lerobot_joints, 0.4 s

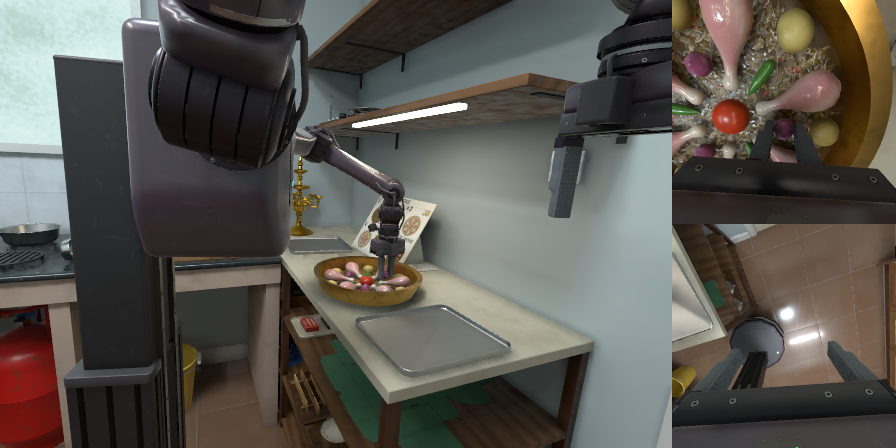R joints -13 139 28 113 -73 45 139, 421 -290 373, 0 0 -100, 0 -100 0, 110. L joints 94 64 -123 75 -62 9 30, 479 485 43, 0 0 -100, 95 30 0, 25. Torso joints 777. Base. Camera 120 -542 410, 17 97 -19, 99 -16 5
{"right_j1.pos": -13.5, "right_j2.pos": 139.2, "right_j3.pos": 28.0, "right_j4.pos": 113.3, "right_j5.pos": -72.9, "right_j6.pos": 45.4, "right_j7.pos": 139.1, "right_grip.pos": 100, "left_j1.pos": 94.2, "left_j2.pos": 63.8, "left_j3.pos": -123.0, "left_j4.pos": 74.6, "left_j5.pos": -62.0, "left_j6.pos": 9.3, "left_j7.pos": 30.1, "left_grip.pos": 23, "t1.pos": 776.9, "forward.pos": 0.0, "left.pos": 0.0, "turn_left.pos": 0.0}

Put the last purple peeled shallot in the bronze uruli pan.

{"right_j1.pos": -13.4, "right_j2.pos": 139.2, "right_j3.pos": 28.0, "right_j4.pos": 113.3, "right_j5.pos": -72.9, "right_j6.pos": 45.5, "right_j7.pos": 139.1, "right_grip.pos": 100, "left_j1.pos": 92.1, "left_j2.pos": 62.9, "left_j3.pos": -123.1, "left_j4.pos": 73.4, "left_j5.pos": -60.1, "left_j6.pos": 9.6, "left_j7.pos": 30.2, "left_grip.pos": 37, "t1.pos": 777.2, "forward.pos": -0.1, "left.pos": 0.2, "turn_left.pos": 0.0}
